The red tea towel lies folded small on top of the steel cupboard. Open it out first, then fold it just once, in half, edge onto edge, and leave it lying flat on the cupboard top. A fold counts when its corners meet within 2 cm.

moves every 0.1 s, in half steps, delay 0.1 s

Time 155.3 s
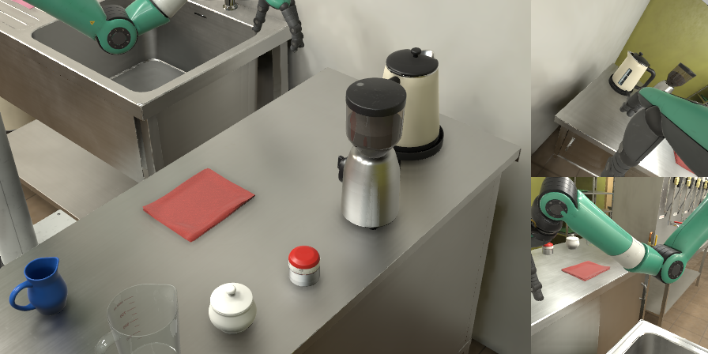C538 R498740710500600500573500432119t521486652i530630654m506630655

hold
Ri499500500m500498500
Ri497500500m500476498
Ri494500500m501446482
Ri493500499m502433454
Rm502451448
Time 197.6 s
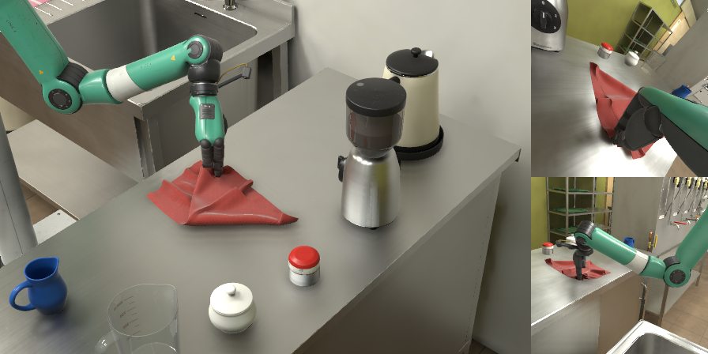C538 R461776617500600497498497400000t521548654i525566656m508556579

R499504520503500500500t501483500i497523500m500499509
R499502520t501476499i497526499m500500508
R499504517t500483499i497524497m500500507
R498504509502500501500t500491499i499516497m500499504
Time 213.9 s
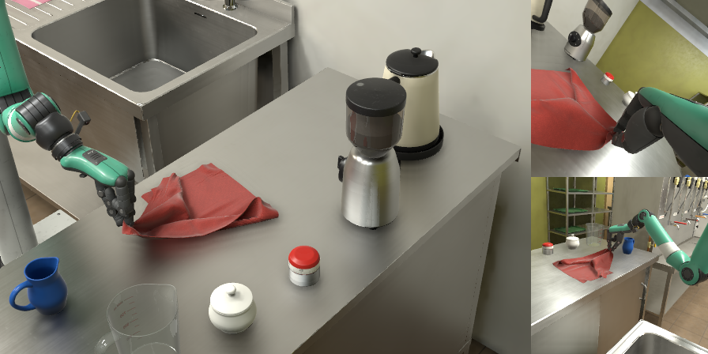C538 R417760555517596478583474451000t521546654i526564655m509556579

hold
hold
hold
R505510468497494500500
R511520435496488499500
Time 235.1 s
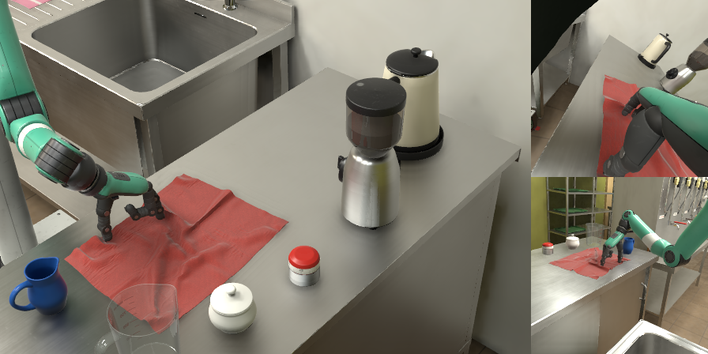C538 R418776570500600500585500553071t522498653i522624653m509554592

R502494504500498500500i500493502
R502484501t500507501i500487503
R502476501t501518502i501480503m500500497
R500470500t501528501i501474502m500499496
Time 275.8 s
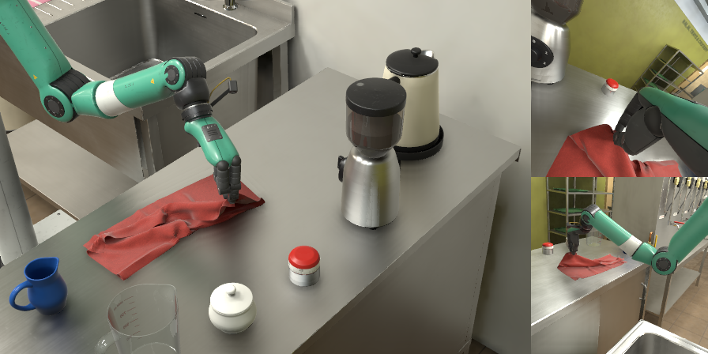C538 R470762574505599488539487409000t522550651i525569653m509556579

R499474507494502498500
R498456519490506497500
R494452536485508496500
R493462553481510495500
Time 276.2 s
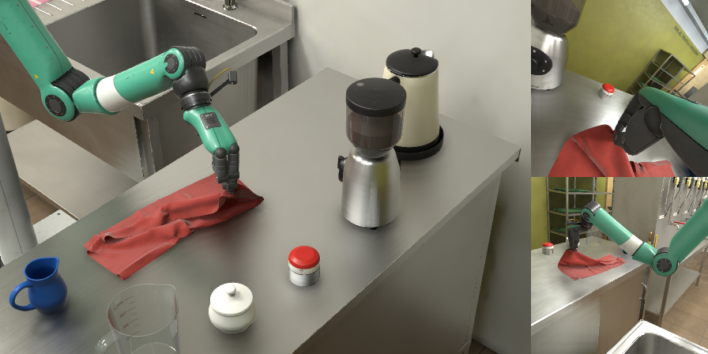C538 R469755577507598481536480409000t522550651i525569653m509556579

R492482565479512494500
R491500572477512494500
R490516574477512494500
R489526571477512494500
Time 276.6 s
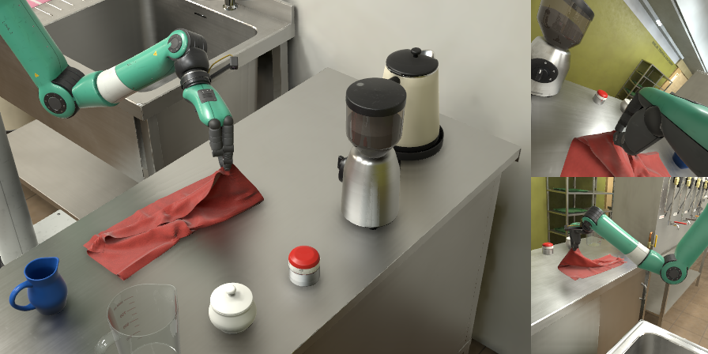C538 R467751591510593465526463411000t522550651i525569653m509556579

R487534564479510494500
R488538560483508496500
R490534548487508497500
R494526536491506498500
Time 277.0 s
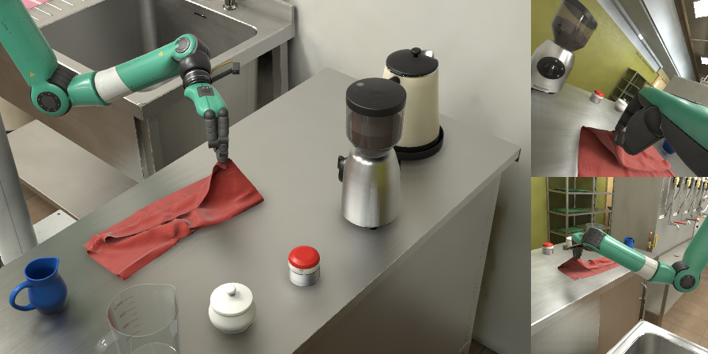C538 R465758604510586450518449416000t522550651i525569653m509556579

R495514519
hold
R500500500
hold
R500502503
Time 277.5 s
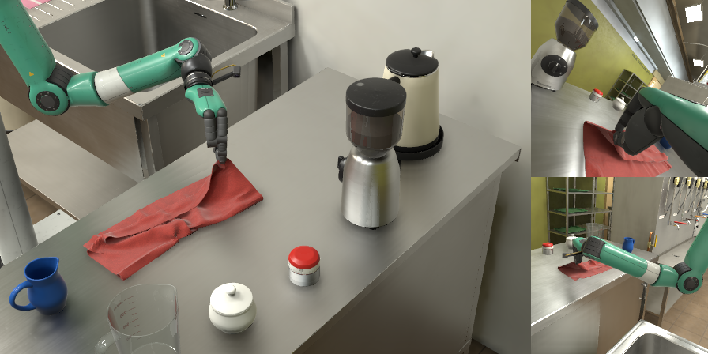C538 R464761608510585448516447417000t522550651i525569653m509556579

R497514513496500499500
R493528525491500498500
R493536528491500498500
R494538526491500498500
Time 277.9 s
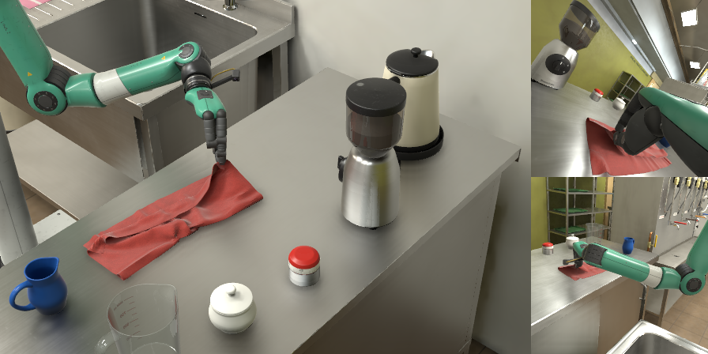C538 R463765611511582444515443419000t522550651i525569653m509556579

R497534520491500498500
R497528513493500499500
R499516507
R499504502
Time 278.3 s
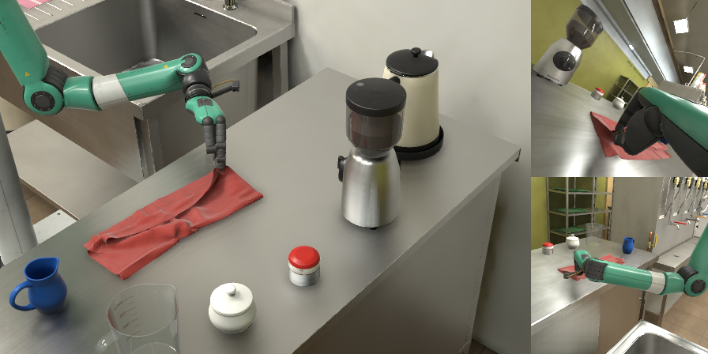C538 R462772615511579439515438423000t522550651i525569653m509556579

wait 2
R500500500
Rt500504499i500496499m500500501
R500498503t499495500i499504500m500501504
R499496507t499484502i498513501m500499510
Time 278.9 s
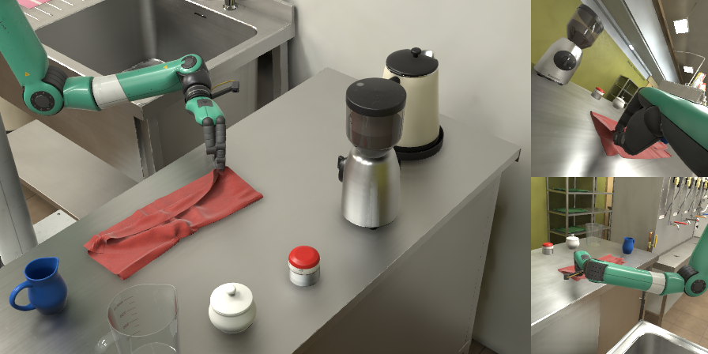C538 R462772615511579440515438423000t522550651i525570653m509556579

R497494513t499480502i498517502m500499508
R498492516i498513501
R499488520m499500503
R498478519t500497500
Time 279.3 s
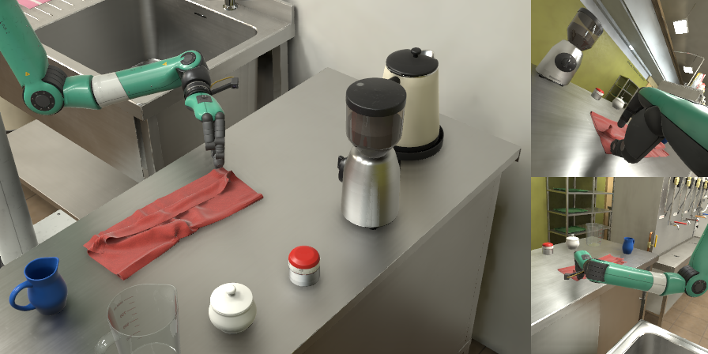C538 R462770618511579439515438423019t521531653i523586655m509555588

R498468512m500500503
R495464493504496501500m500500503
R486468466512486507500
R478474447518480512500m500500502
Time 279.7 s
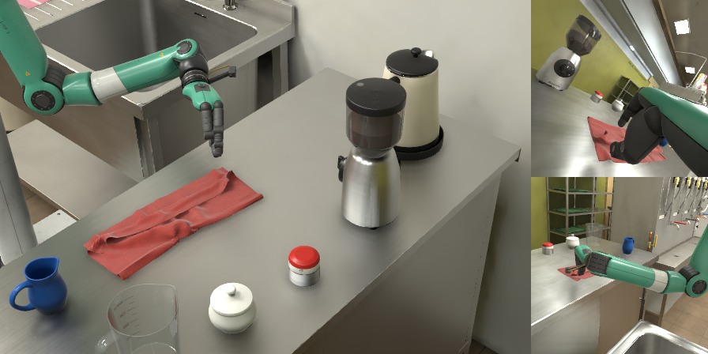C538 R461764619512581442518441421021t521530653i522587654m509554591

R481480447521476512500
R483488451521474512500
R486494453520474513500
R487500456520476513500
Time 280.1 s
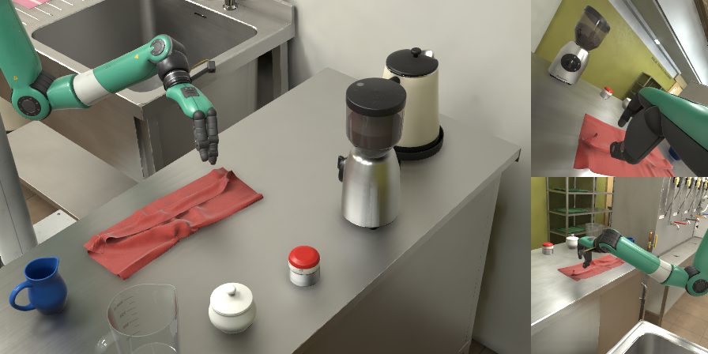C538 R457761608513590459539457418021t521530653i522587654m509554593

R487502456521476512500
R488504457521476512500
R489506456521476512500
R489508456521476512500
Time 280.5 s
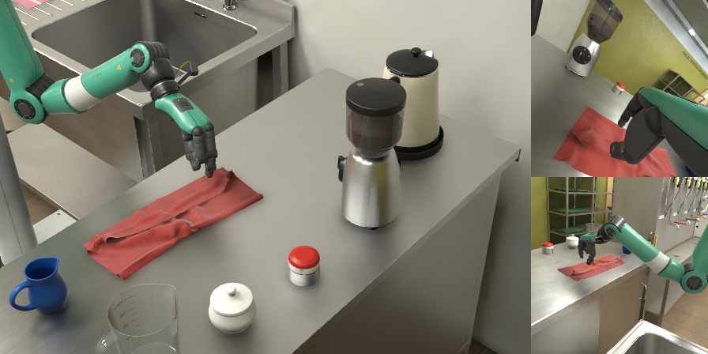C538 R454762599509597476557475422021t521530653i522587654m509554593

R488510454520476513500
R483512453520474513500
R479518453521476512500
R477524456518480509500
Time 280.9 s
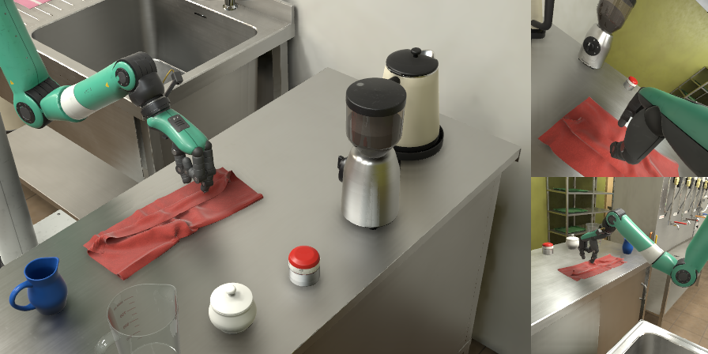C538 R450765589502600493573494432021t521530653i522587654m509554593

R478524467511488506500
R482518478505494504500
R492510491
hold
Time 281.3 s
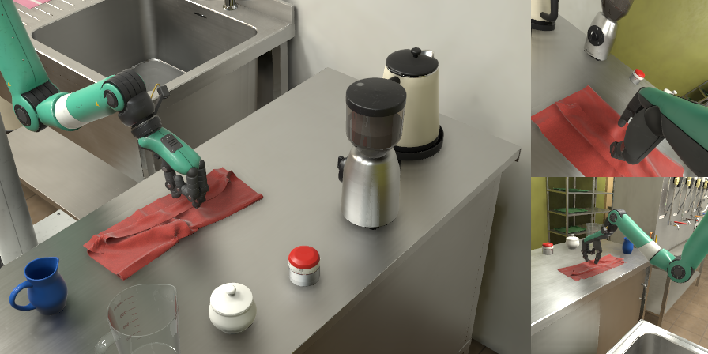C538 R446769583498600501579502439021t521530653i522587654m509554593

R500500500500500500500
hold
hold
R509516495
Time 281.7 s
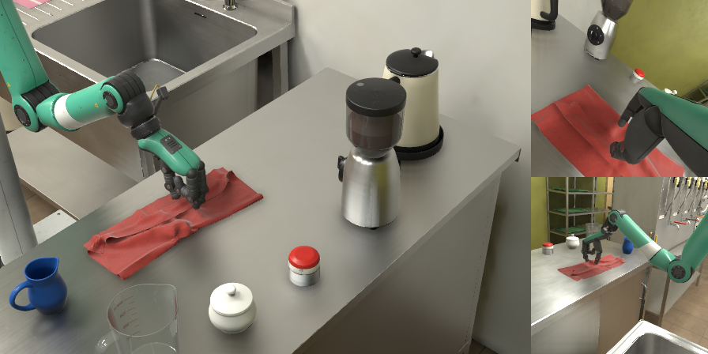C538 R446770582498600501579502439021t521530653i522587654m509554593

R516532490
R512532492500502500500
R505522497
R501512498
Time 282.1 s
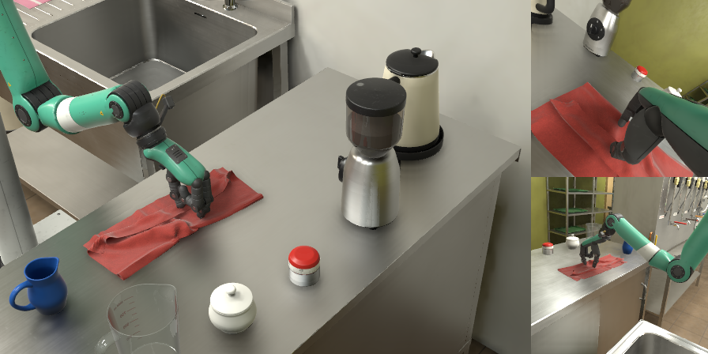C538 R448775581498600501579502438021t521530653i522587654m509554593

hold
R499504502
Ri500501501
Rt500496500i499504501
R495504503t501489500i499511500
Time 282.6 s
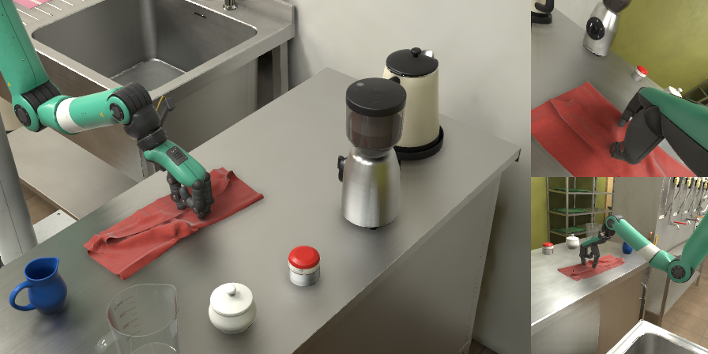C538 R448776581499600501579502438021t521529653i522586655m509554593

R489506507500500500500t501482500i499519500
R486506512498500499500t501476499i499526499
R484504513t500473498i499530498
R483504512500500500500t500470497i500531496
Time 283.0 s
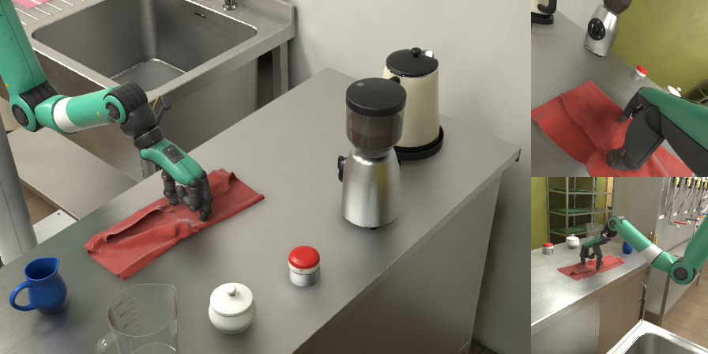C538 R446776582500600500579500438050t522510653i521607655m509554593

R483504512t500470495i501526495
R484502513t501474493i501509499
R486500512t500493498i500498501
R486498512t499507503i500493503
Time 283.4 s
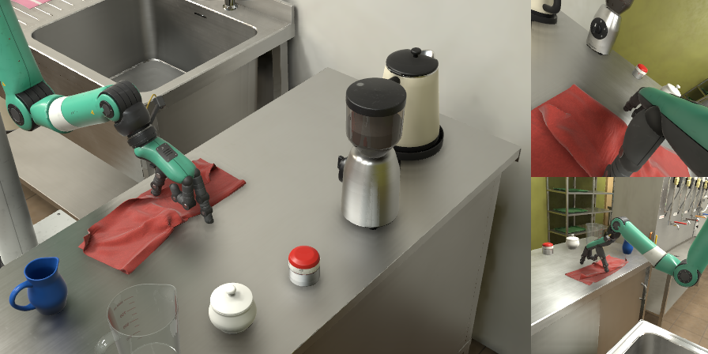C538 R443777585500600500579500438100t522474647i522635651m509554593

R486500512500498500500t499513505
R488500508i500498501
R495498503500500500500t500505502
R499492502
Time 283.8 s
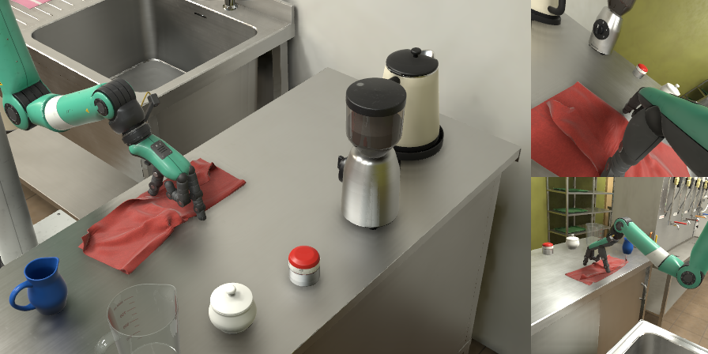C538 R440776587500600500579500439086t521485651i522629653m509554593

R499482502
R500472500
R501466498
R500466500
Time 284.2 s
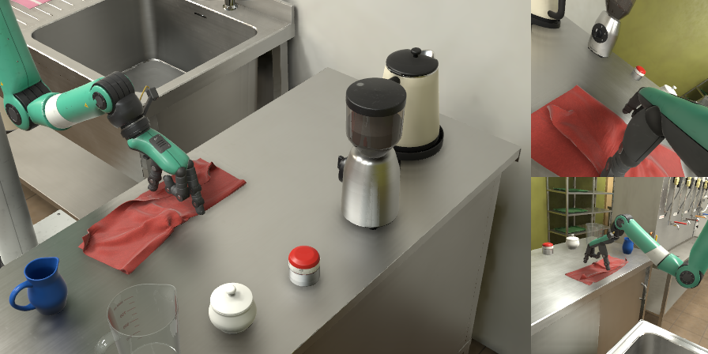C538 R440772587500600500579500439084t521487652i522629653m509554593

R500468500
R500480500
hold
hold
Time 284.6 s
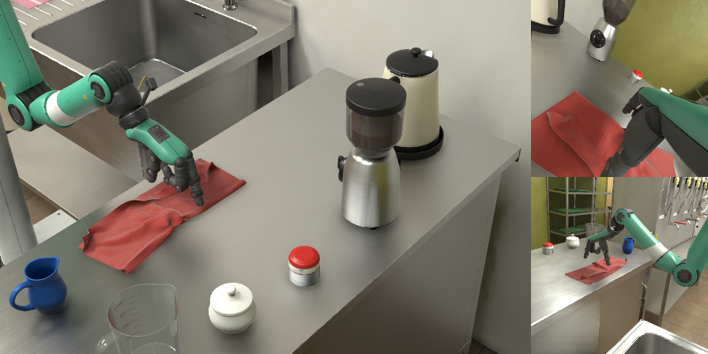C538 R440766587500600500579500439084t521487652i522629653m509554593

hold
R487494474498500496500
R473488448495500493500
R461484430493500489500
R456484421488500486500
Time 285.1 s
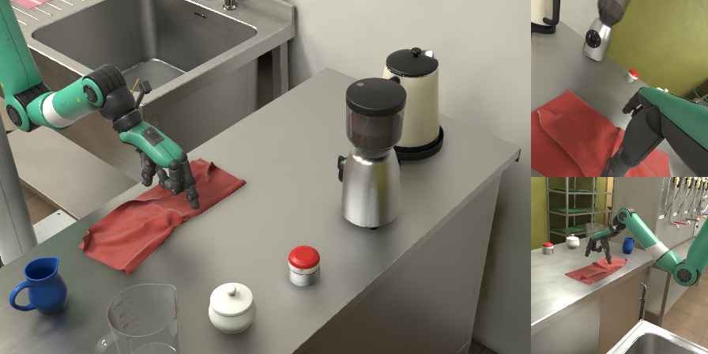C538 R437765582502600498579497439084t521487652i522629653m509554593

R452486419488502486500
R452490419488502486500
R452502419490500490500
R453516424493500492500
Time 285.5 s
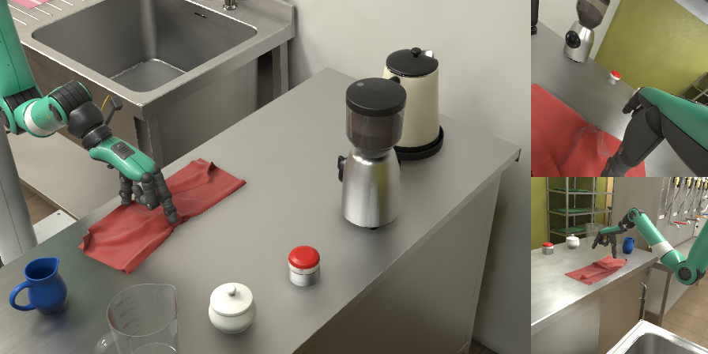C538 R427762563513599490578483439084t521487652i522629653m509554593

R459526439
R465534454
R477536474
R483532492
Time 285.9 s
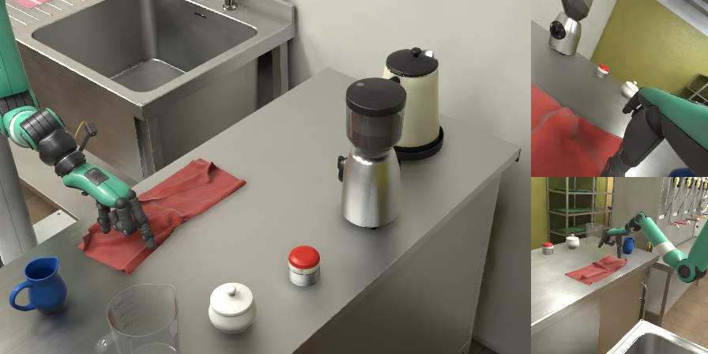C538 R418767549517598488577479440084t521487652i522629653m509554593

R482518501
R476506501
R472500500
R472500500
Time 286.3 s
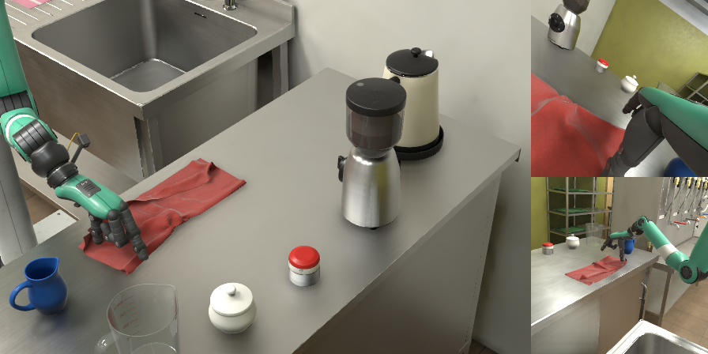C538 R413772548517598487577479440084t521487652i522629653m509554593

R472500500
R472500500
R473500502
R476500501
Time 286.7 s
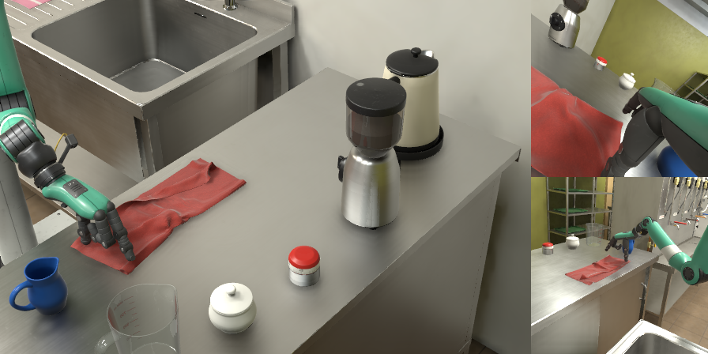C538 R407772548517598487577479440084t521487652i522629653m509554593

R487500500
R496500499
hold
hold
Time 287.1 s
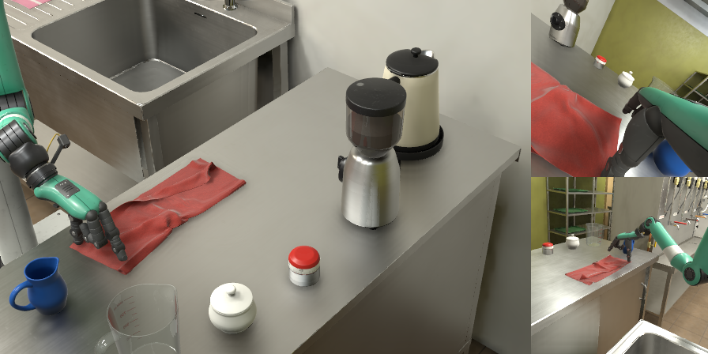C538 R404772548517598487577479440084t521487652i522629653m509554593

R513500516
R526500531
R532500541
R533500545
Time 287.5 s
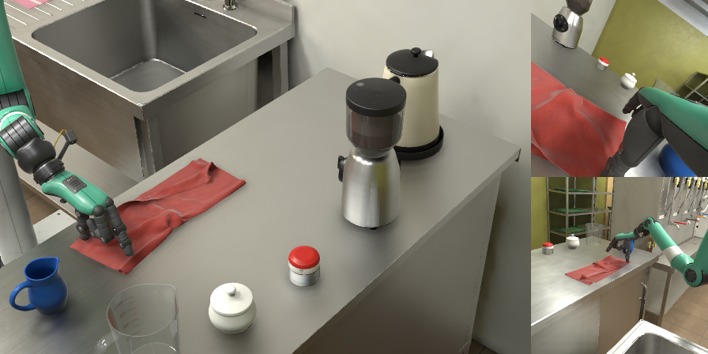C538 R407772553517598487577479440084t521487652i522629653m509554593

R535500546
R533498545
R532500546
R533500545
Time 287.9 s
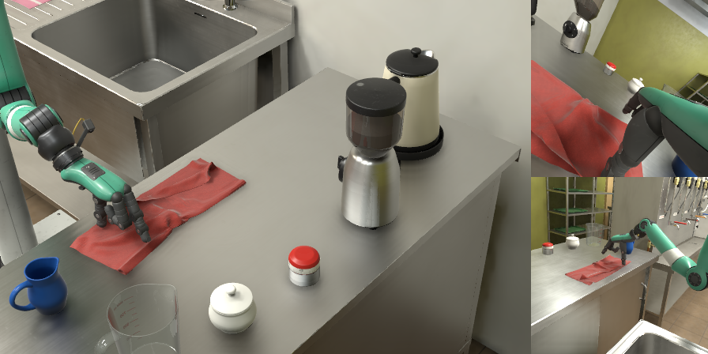C538 R415772563516598487577479440084t521487652i522629653m509554593

R533500545
R535500543
R536498541
R536498541
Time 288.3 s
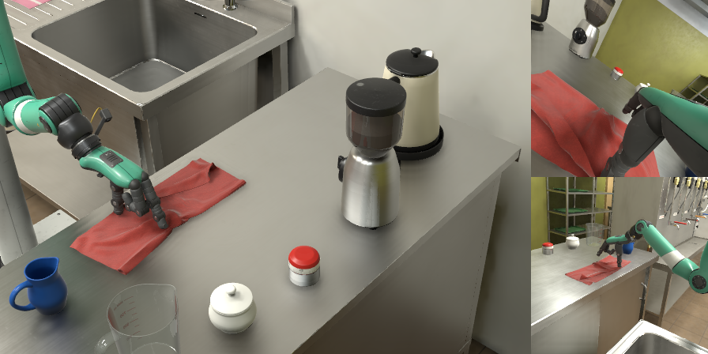C538 R423772573516598487577479440084t521487652i522629653m509554593

R536500541
R536500541
R538500543
R538500543
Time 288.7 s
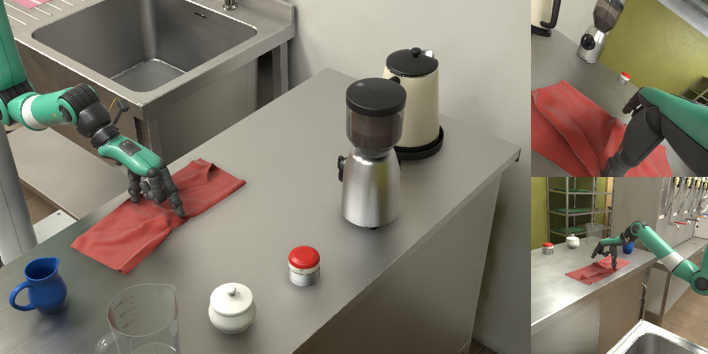C538 R431772582516598487577479440084t521487652i522629653m509554593

R537500540
R537498540
R537498540
R539500541
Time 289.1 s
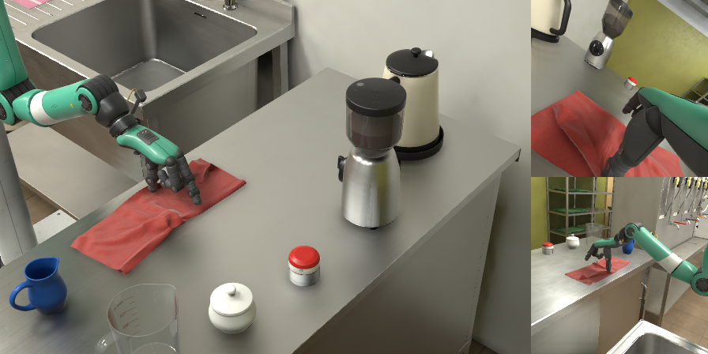C538 R439772591516598487577479440084t521487652i522629653m509554593

R539500541
R536500541
R536500541
R539500541
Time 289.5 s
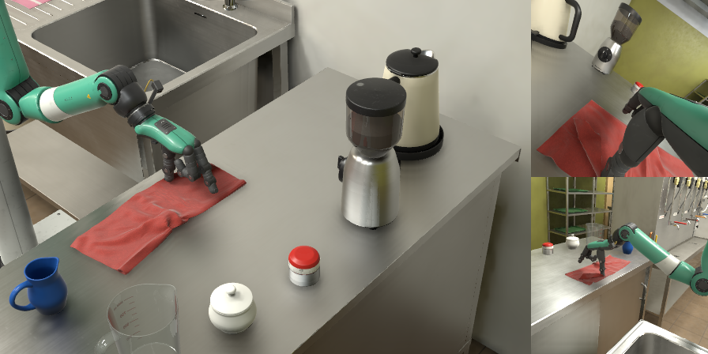C538 R448772601517598487577479440084t521487652i522629653m509554593

R539500541
R537500540
R536500541
R536500541
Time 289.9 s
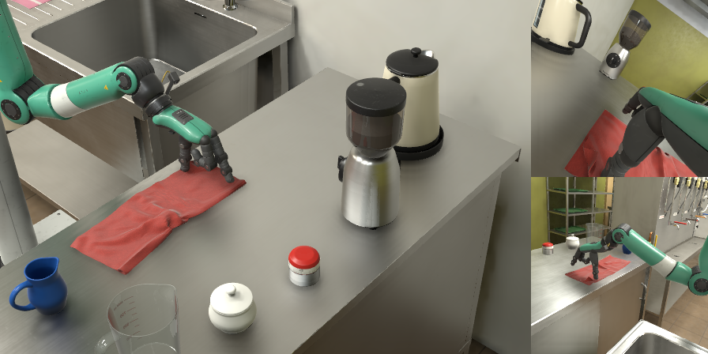C538 R456772610517598487577479440084t521487652i522629653m509554593

R536498541
R536498541
R535496543
R533488542
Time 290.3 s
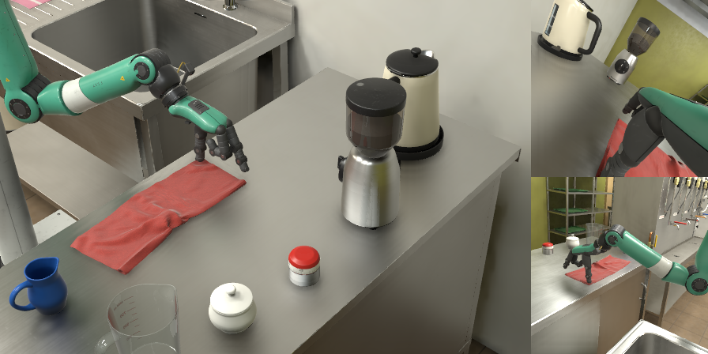C538 R464772619516598487577479440084t521487652i522629653m509554593

R529478534
R524474524
R513482513
R503494505
